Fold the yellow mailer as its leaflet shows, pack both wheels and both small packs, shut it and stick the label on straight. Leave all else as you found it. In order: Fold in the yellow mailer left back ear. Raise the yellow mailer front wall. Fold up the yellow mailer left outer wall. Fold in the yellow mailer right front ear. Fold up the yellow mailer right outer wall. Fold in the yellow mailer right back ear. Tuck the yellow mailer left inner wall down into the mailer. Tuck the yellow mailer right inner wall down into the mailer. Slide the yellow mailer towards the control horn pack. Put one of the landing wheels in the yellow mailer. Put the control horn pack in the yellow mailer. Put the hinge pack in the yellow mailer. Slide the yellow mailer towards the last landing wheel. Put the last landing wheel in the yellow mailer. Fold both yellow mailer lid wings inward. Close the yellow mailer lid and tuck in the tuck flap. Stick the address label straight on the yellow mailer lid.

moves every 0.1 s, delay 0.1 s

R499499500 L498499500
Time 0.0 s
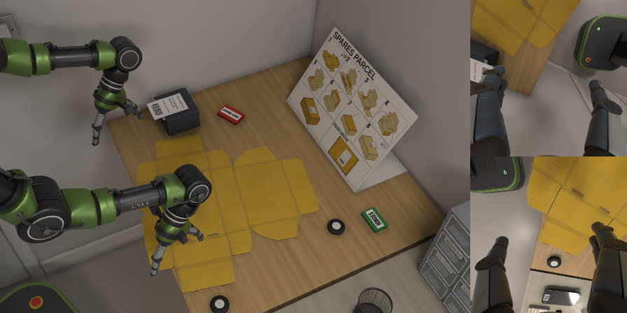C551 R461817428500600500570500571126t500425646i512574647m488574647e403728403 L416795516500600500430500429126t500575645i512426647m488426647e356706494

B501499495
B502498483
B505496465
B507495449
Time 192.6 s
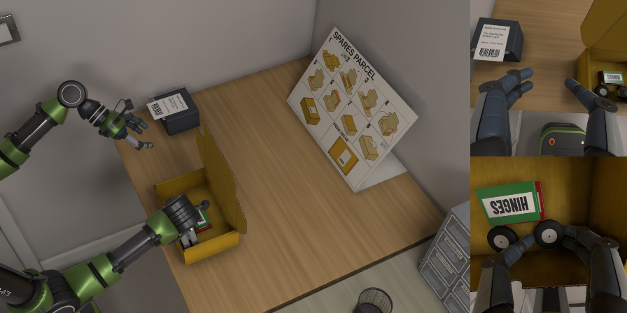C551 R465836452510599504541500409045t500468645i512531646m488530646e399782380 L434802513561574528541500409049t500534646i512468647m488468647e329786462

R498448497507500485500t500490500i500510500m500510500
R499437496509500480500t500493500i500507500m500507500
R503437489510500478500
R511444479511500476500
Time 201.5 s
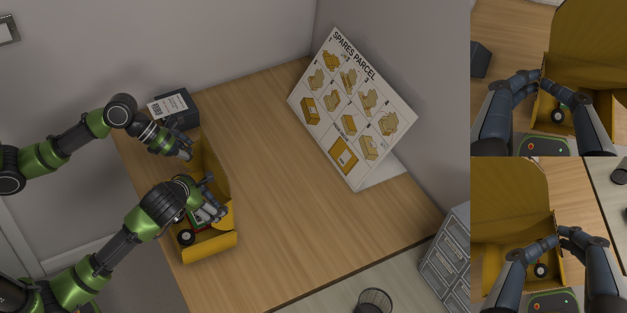C551 R488793449561576521532500405000t500507638i512520646m488522645e394784375 L469793492556576532549499413000t500494639i512481645m488479645e352784469

R492499511501504499500 L503500490500498499500
Rt500515490i500473489m500485495 L502500492i500525490m500515495
L501500494500500499500
Li500527489m500514495
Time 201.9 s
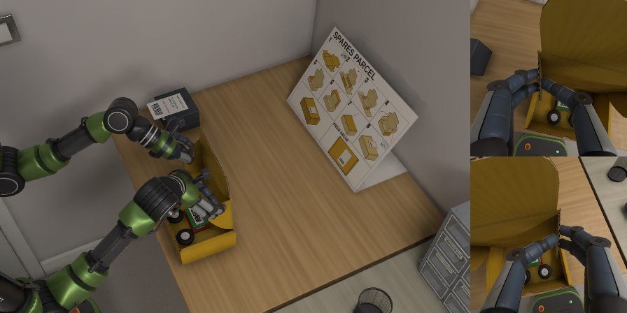C551 R486793451563576518527500404000t500507639i512523646m488521645e393784375 L470793490556576534553499415000t500494639i512479646m488481645e352784468

R497499504
Ri500470488m500486495
hold
hold
R487506498504498493500 L491506491502501493500
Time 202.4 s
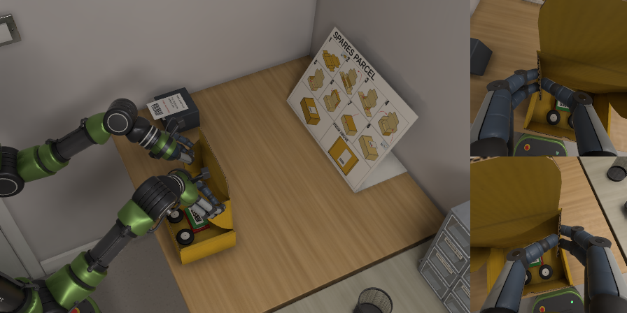C551 R486793452563575517526500403000t500507639i512523647m488521645e393784375 L470793490556575535553500415000t500494639i512479646m488481645e351784468

R477513493507497486500 L481513487505502485500
R468520488510495480500 L471520483508504479500
R466525487510493478500 L467525483510507477500i500529488
R468529487509492477500 L469529484511508478500
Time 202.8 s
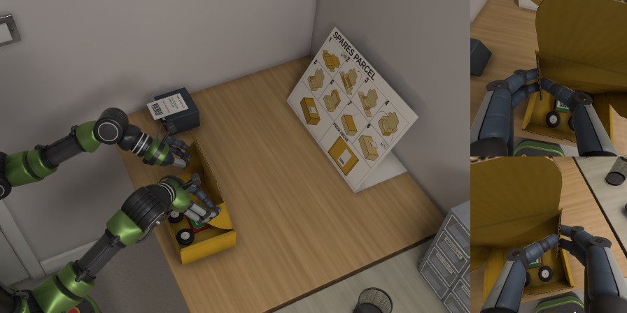C551 R482795450571566522528502404000t500507639i512523646m488521645e383786368 L466795488565566537552497415000t500494639i512478646m488481645e340786466

R472532489508492476500 L473532486512508478500
R475535490507492476500 L476535487513508479500
R478537491506493476500 L479537489513507480500
R482536492505494478500t500516488i500469487m500488496 L482536491513506481500m500512496
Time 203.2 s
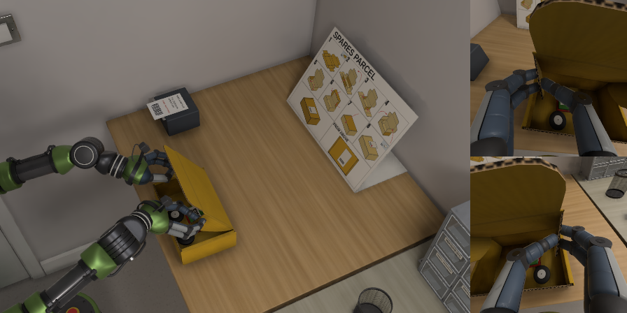C551 R473803446584543533536503407000t500507640i512524646m488520645e367785355 L457803484581543539545497411000t500495640i512477646m488482645e319785462

R485535493504495480500 L485535493512505483500
R489531495503496483500 L489531495511504486500
R493522497501497488500 L493522496508503491500
R496513499
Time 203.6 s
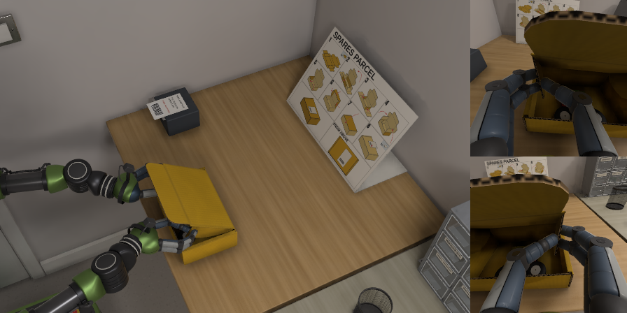C551 R468813443590521539540499409000t500507640i512524646m488520645e362784349 L452813482590520540540500408000t500495640i512477646m488482645e312784460

hold
hold
hold
R499501501t500515488i500473490m500490497 L500501498t500485489i500527490m500509496
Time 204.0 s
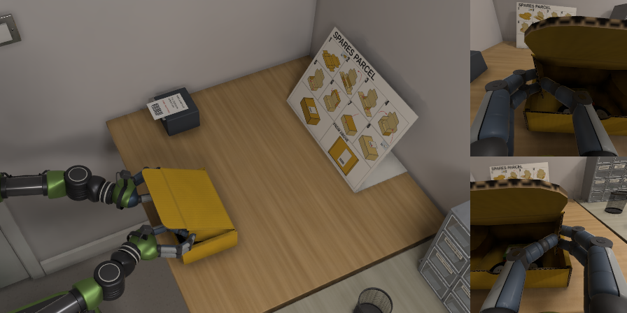C551 R467815442590515540541497409000t500507640i512523645m488520645e361784349 L451815482591515540540502408000t500495640i512477646m488482645e312784460

R499500500t500507495i500487497m500496499 L499500499t500493496i500513497m500504499
R499499499t500499500i500500501m500501500 L499499499t500501500i500500501m500499500
R497498498t500498500i500502500m500501500 L497498499t500502500i500498500m500499500
R490496493t500497500i500502500m500502500 L489495497500501502500t500503500i500498500m500498500
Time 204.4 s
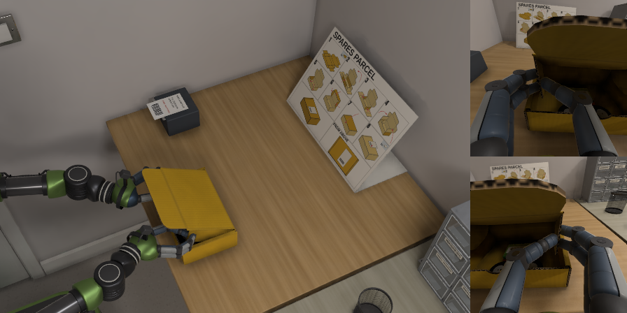C551 R467815442590515540541497409000t500506640i512524646m488521645e361784349 L451815482591515539539502408000t500496640i512477646m488481645e311784460

R481493487499499501500t500496500i500503499m500503499 L479493496499501502500t500504500i500497500m500497500
R473487482496499500500t500482503i500509500m500510500 L471489499497502504500t500513503i500496500m500495500
R469481480492499498500t500472504i500513500m500513501 L469486504495503506500t500519504m500496501
R472474483485498493500t500474504i500508500m500508501 L477482517492505511500t500518504i500499500m500499501
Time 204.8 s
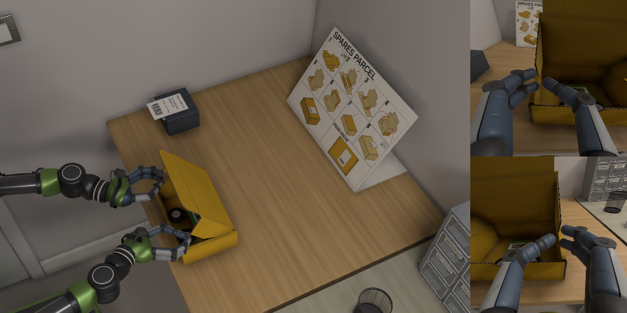C551 R463814439590516541542496409011t500499641i512529646m488525645e357782346 L446814481591517538538502408009t500501641i512473646m488477645e307783459

R479469487479497489500t500483502i500502500m500502501 L488482530490506515500i500503500m500502501
R485464491473496486500i500496501m500497501 L498482542487507519500t500506501i500505500m500505500
R489461493469495484500t500496501i500494501m500495501 L505483549485508521500t500503501i500507500
R489458495465496482500i500493500m500495500 L509482553483509524500i500507500m500503500
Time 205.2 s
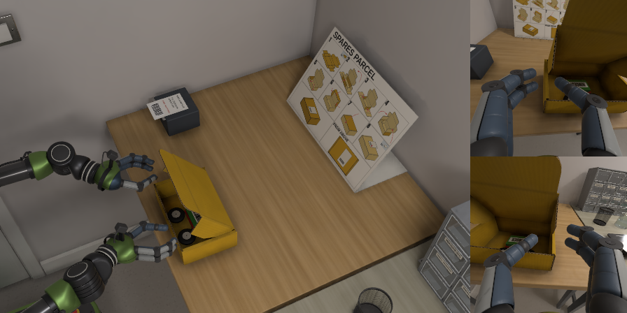C551 R455804434590516541544475414043t500474645i512535646m488533646e351778338 L440808488590533529532497405026t500519645i512474646m488477646e307782453

R491456504462496480500i500494500 L519484551482509525500
R494454515458496477500 L532487545481509525500t500501500
R498454530456496475500 L549492536480509525500i500501500
R502454542455497473500 L563496527480509523500
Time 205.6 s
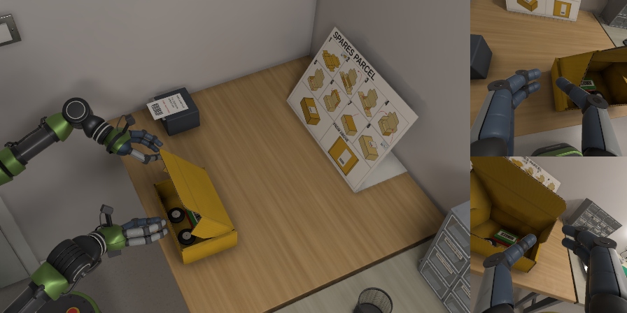C551 R451791436590514541539435435040t500471645i512528647m488528646e354778334 L445804503580559512524486404023t500521645i512480646m488480646e329786462

R503456550456498473500 L573499518480509523500
R503458553456498474500 L577502510480509522500
R501465545463498479500 L575505493481507520500
R499474532473498485500 L570508473483506517500
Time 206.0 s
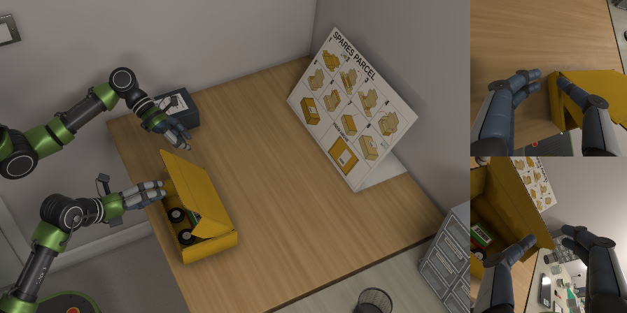C551 R453776452592506540513402483039t500471645i512528647m488528646e375786355 L470805511560579486520468407024t500521645i512480646m488480646e366777487

R499485517485499492500 L562512453485504514500
R499492507493500496500 L556515439487503511500
L547520434489502509500
L538524434491502507500
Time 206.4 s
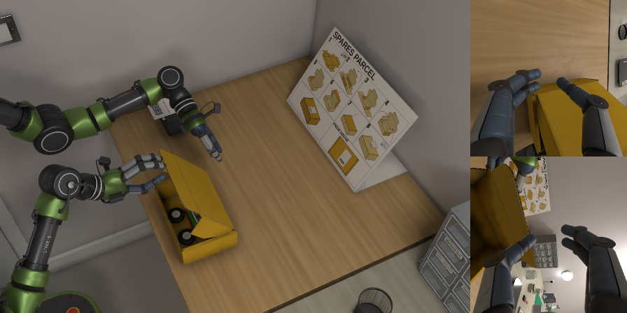C551 R452771459592504540504400501039t500471645i512528647m488528646e377786361 L487808500547583471521457412024t500521645i512480646m488480646e381768490

L524528441
R499500499 L511529450
L501523465499500500500
hold
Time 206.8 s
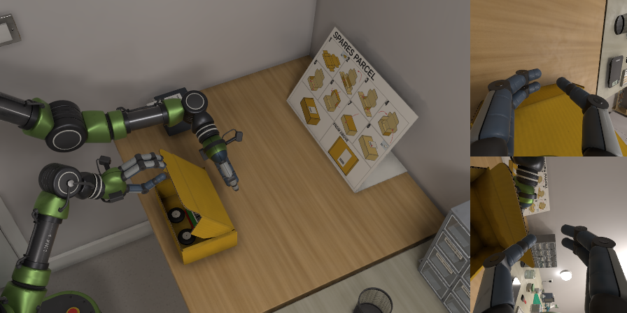C551 R453771459592504540503400501039t500471645i512528647m488528646e378786362 L498817480540584463523452415024t500521645i512480646m488480646e391762486

L498505492
hold
hold
hold
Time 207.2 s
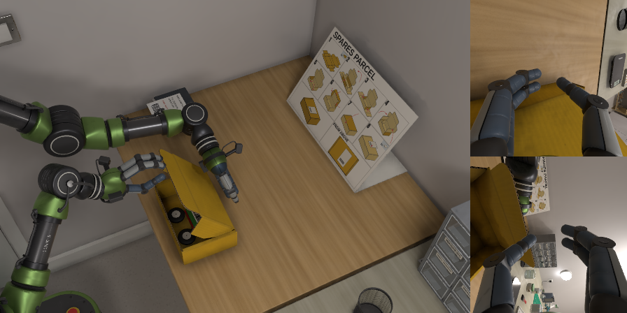C551 R452771459592504540503400501039t500471645i512528647m488528646e377786362 L497820475541583463523452416024t500521645i512480646m488480646e391763484

hold
hold
R498499499 L498498499
R497498499 L497498499
hold
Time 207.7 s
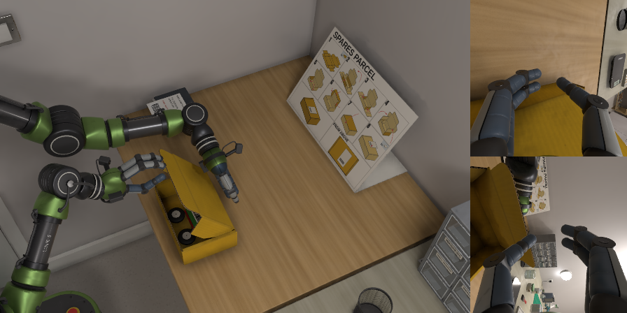C551 R452771459592504540503400501039t500471645i512528647m488528646e377786362 L497820475541583463523451416024t500521645i512480646m488480646e390763484

L498498499
hold
hold
hold
R504515502502500496500 L492501496
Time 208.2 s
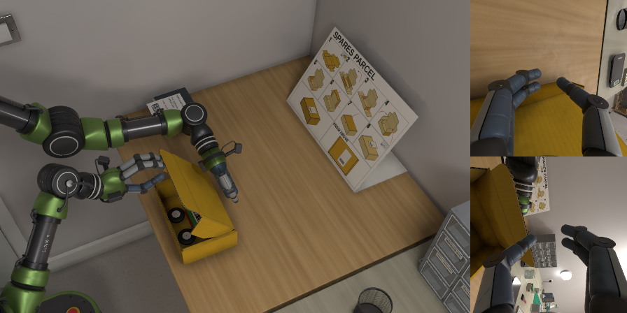C551 R452770459592504540503400501039t500471645i512528647m488528646e377786362 L497820475541583463523451416024t500521645i512480646m488480646e390764484

R508530505503500492500 L487502494500501500500
R513538507503501492500 L486503494
R516535508 L491501496
R518529508 L495501498
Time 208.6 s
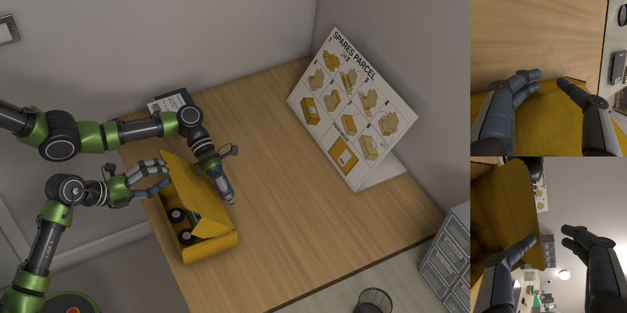C551 R455778460592496539497400499039t500471645i512528647m488528646e377786359 L494820474541583463522452415024t500521645i512480646m488480646e387766483

R517525508 L498500499
R512517506
hold
hold
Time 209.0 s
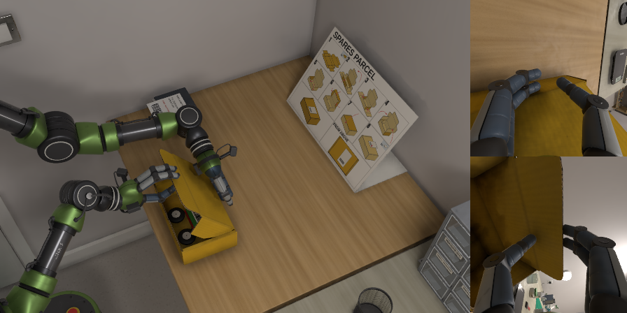C551 R460786463592495539496400498039t500471645i512528647m488528646e377786361 L493821474540583463522451415024t500521645i512480646m488480646e386767482

hold
R499499499
hold
Rt500505500i500495500m500495500
hold
Rt500505500i500495500 Lm500500501
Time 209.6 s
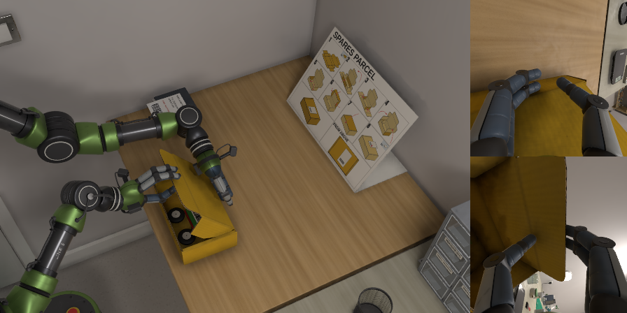C551 R460786463592496539496400498035t500474645i512526647m488526646e377786362 L493821474540583463522451415024t500521645i512480646m488480646e386767482

Rt500505500i500495500m500496500
Rt500505500i500495500m500496500
Rt500505500i500495500m500496500
Rt500505500i500495500m500496500
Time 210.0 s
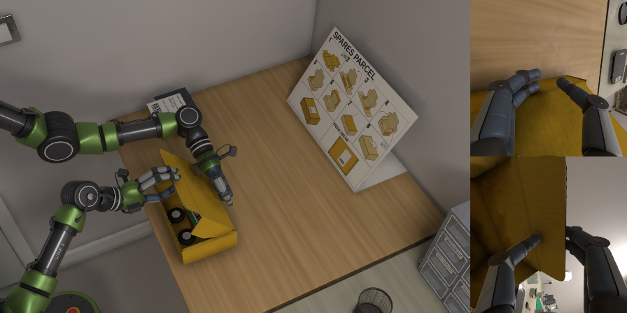C551 R460786463592496539496400498025t500479645i512520647m488522646e377786362 L493821474540583463522451415024t500521645i512480646m488480647e386767482

Rt500505500i500499500m500496500
Rt500505500m500496500 Lm500501499
Rt500499500m500495500
Rt500506498i500493498m500496499
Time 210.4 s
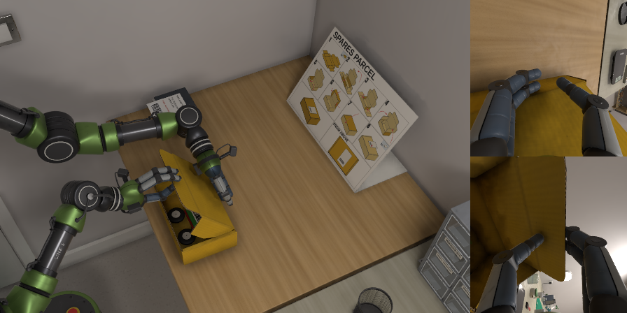C551 R460786463592496539496400498017t500484646i512518647m488518647e377786362 L493821474540583463522451415024t500521645i512480646m488480647e386767482

Rt500517492i500484495m500487495
Rt500527485i500477490m500480491
Rt500526484i500479490m500480490
R499500499501500497500t500522487i500479490m500480490
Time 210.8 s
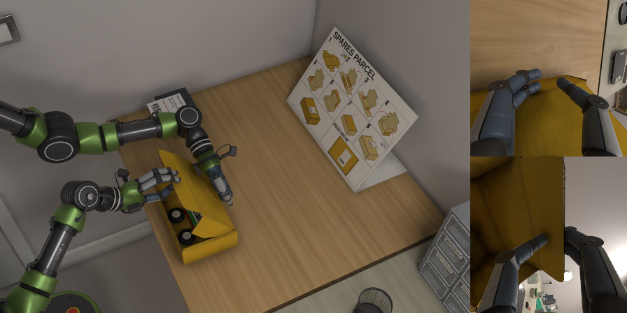C551 R460787463592496539496400498004t500491642i512512645m488512645e377786362 L493821474540583463522451415024t500521645i512480646m488481646e386767482

R497502498503500494500t500519490
R496505498504500490500t500518491m500480490 Lm500499500
R494506497505500489500
R494507497505500488500
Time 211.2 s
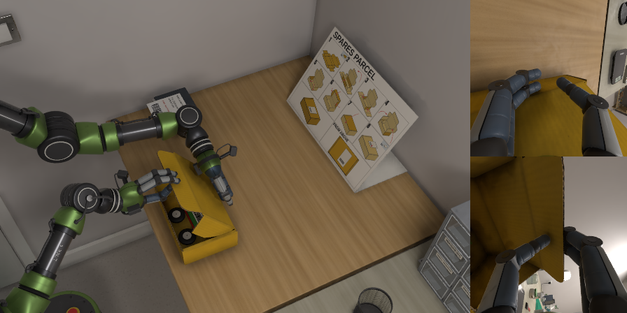C551 R460787462592492539492400497000t500494640i512511645m488512645e377786360 L493821474540583463522451415023t500521645i512480646m488481646e386767482

R493507497505500488500
R494508498505500488500
R494507498504500490500
R495506499504500492500
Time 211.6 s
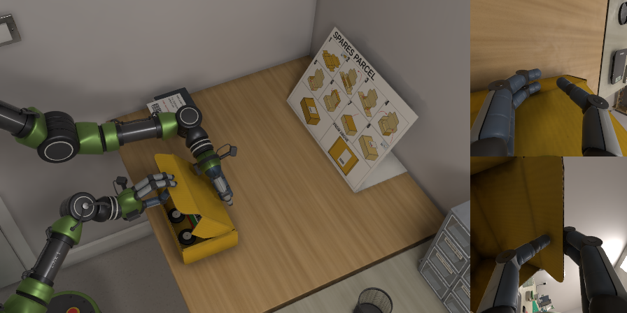C551 R458789462590479538480402492000t500494641i512511645m488512645e376786357 L493821474540584463522452415024t500521645i512480646m488480646e386767482

R496505499503500494500t500517492i500479489m500479490
R497504499502500495500
R498504499502500495500
R498504499
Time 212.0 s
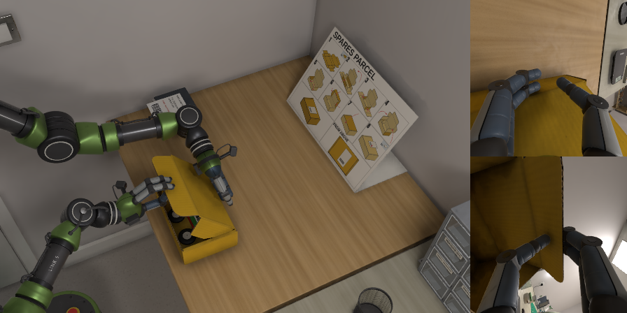C551 R457791461588472537474404489000t500494641i512511645m488511645e376786357 L493821474540583463522452415024t500521645i512480646m488480646e386767482

R498504499502500496500 Lm500500501
R498505499501500496500
R498509499501500496500
R499513499501500496500
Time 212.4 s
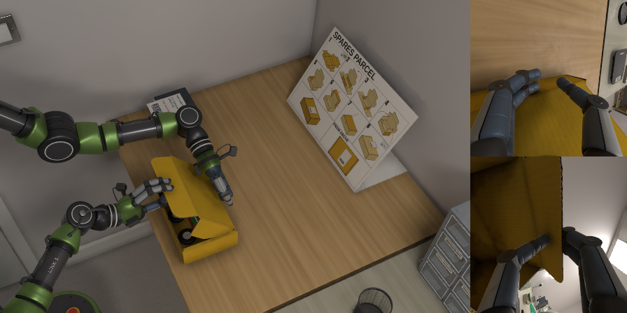C551 R456792461587468537470405487000t500494641i512511645m488511645e376786356 L493821474540583462522451415024t500521645i512480646m488479647e386767482

R500518500502500496500
R503521501i500477488m500478488 Lm500502499
R507523503501500497500
R512522505501500497500t500513493 Lm500503499
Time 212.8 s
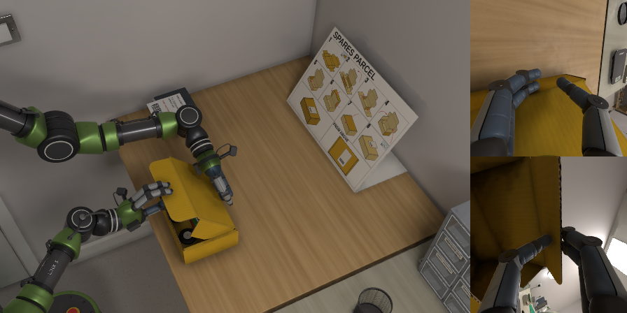C551 R456797461586463536466407486000t500497641i512511645m488511645e376786357 L493820474541583463521452415025t500521645i512480646m488478648e387766483

R516520506501500497500 Lm500503499
R514515506501500497500
R510510504t500517491i500479490m500480491 Lm500503499
Lm500503499
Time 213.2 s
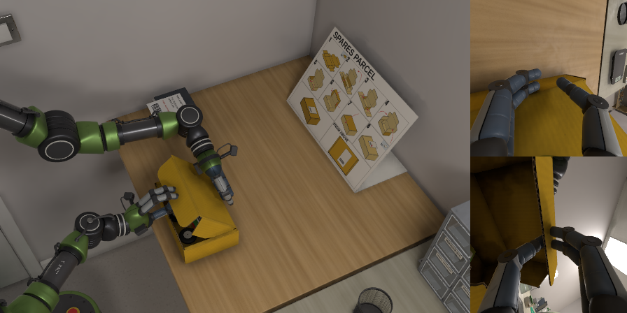C551 R459802462584459536463409484000t500494643i512509644m488509643e377786361 L494820474541583462521452415024t500521645i512480646m488479647e387766483

R503504500500500501500t500520489m500481491
hold
Lm500503499
R501502500499500502500t500515491i500484492m500485493
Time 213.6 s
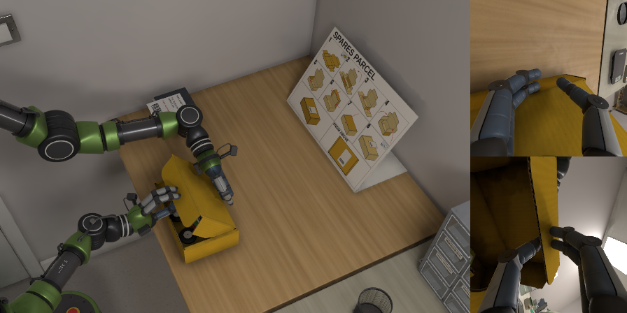C551 R460803463583458536461409483000t500493644i512510644m488509644e378786363 L494820474541583462521451415024t500521645i512480646m488479647e387766483

R500501499498500505500t500505497i500494498m500495498 Lm500503499
R498500498496500508500t500499500i500501500m500501500 Lm500503499
R497498498495501510500t500498500i500502500m500502500
R496497497495501511500t500497500i500503500m500503500 Lm500503500
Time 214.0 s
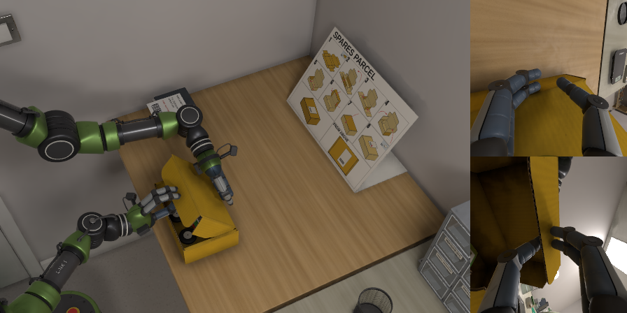C551 R460803463585462537465407485002t500492644i512511645m488511644e377786362 L493821474540583462521451415024t500521645i512480646m488481646e387766483

R494495497495500512500t500496500i500503500m500503500
R491492496495500513500t500485501i500513501m500513501 Lm500502500
R484487493493500517500t500482501i500518501m500519501
R477482490492500520500t500485501i500519501m500520501
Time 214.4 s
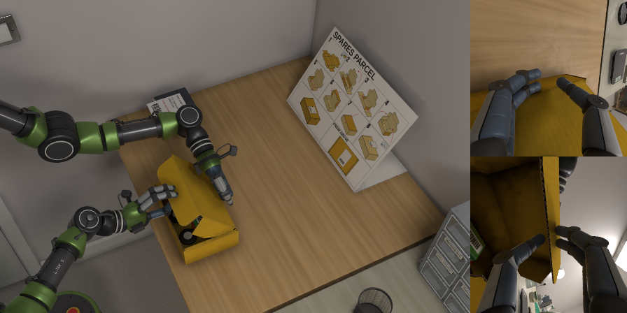C551 R458802462589475538477403490021t500483644i512521646m488521645e376786359 L493821474540583462521451415023t500521645i512480646m488481646e386767482

R468479487490500523500i500514500m500515500 Lm500501500
R465476486490500524500i500503501m500501501
R472469489490500523500i500495501m500494501
R486461495491500523500t500499500i500493500 Lm500499500
